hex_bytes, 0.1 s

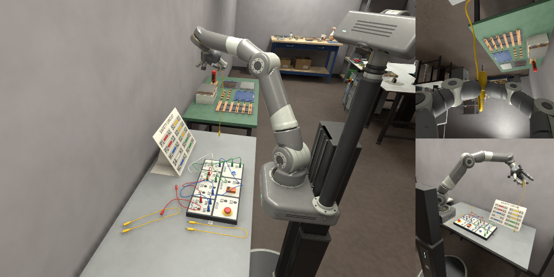R 70 398 1489, 36 69 63, -83 -7 55, 4, tips 0 -17 159, 30 126 155, 0 10 161, -30 122 159. Base. Camera 1844, 1 51 86, 100 -2 0

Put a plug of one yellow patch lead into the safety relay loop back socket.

81F7A2878800800800FFF800800800800800800800800800800800800800800800
